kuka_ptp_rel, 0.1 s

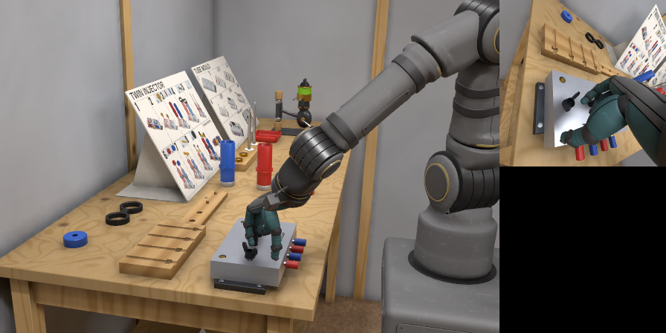R joints 60 -12 91 133 -36 41 99, 384 107 71, 0 1 -100, 77 -64 0, 34, tips 12 7 105, 13 71 105, 5 36 62. Torso joints 465. Base. Camera 218 947 476, 21 -93 -29, -97 -23 2

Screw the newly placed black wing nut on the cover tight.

PTP_REL {A1 -1.31, A2 -0.36, A3 0.25, A4 -0.06, A5 0.78, A6 0.79, A7 0.71}
